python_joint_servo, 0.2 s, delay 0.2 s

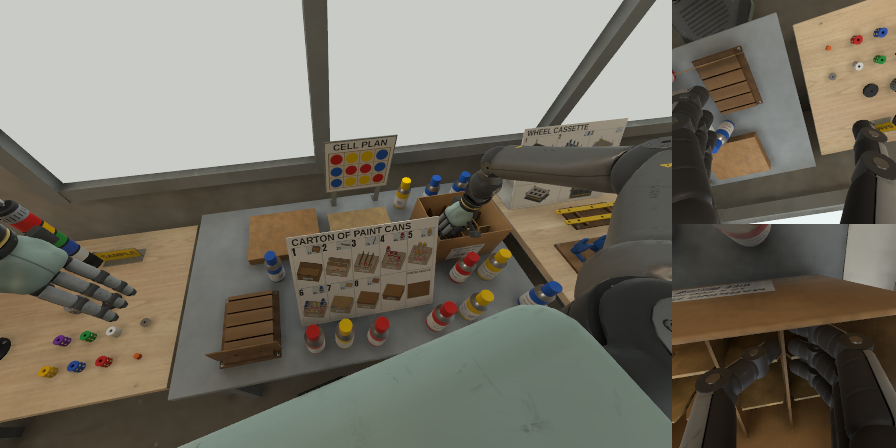R joints 84 68 -121 74 -52 14 19, 466 -547 99, 2 13 -99, 17 98 13, 7, tips 0 -13 145, 23 12 147, 0 12 147, -23 12 146. L joints 134 60 -130 121 -80 18 24, 440 339 375, -1 0 -100, 50 86 -1, 126, tips 0 76 145, 23 -74 147, 0 -74 147, -23 -74 147. Torso joints 865. Base. Camera 126 -26 804, 57 -21 -79, -34 -94 0
right.servo_j([1.462, 1.189, -2.105, 1.284, -0.907, 0.251, 0.325])
right.gripper.move(0.007)
right.move_thumb(0.000, -0.013, 0.145)
right.move_index(0.023, 0.012, 0.147)
right.move_middle(0.000, 0.012, 0.147)
right.move_ring(-0.023, 0.012, 0.146)
left.servo_j([2.347, 1.048, -2.268, 2.105, -1.393, 0.317, 0.425])
left.gripper.move(0.126)
left.move_thumb(0.000, 0.076, 0.145)
left.move_index(0.023, -0.074, 0.147)
left.move_middle(0.000, -0.074, 0.147)
left.move_ring(-0.023, -0.074, 0.147)
torso.move(0.865)
base.move(0.000, 0.000, 0.000)

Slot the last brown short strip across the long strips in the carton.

right.servo_j([1.750, 1.300, -2.114, 1.435, -1.175, 0.219, 0.281])
right.gripper.move(0.013)
right.move_thumb(0.000, -0.016, 0.145)
right.move_index(0.023, 0.014, 0.147)
right.move_middle(0.000, 0.015, 0.147)
right.move_ring(-0.023, 0.015, 0.146)
left.servo_j([2.349, 1.048, -2.267, 2.104, -1.396, 0.320, 0.424])
torso.move(0.864)
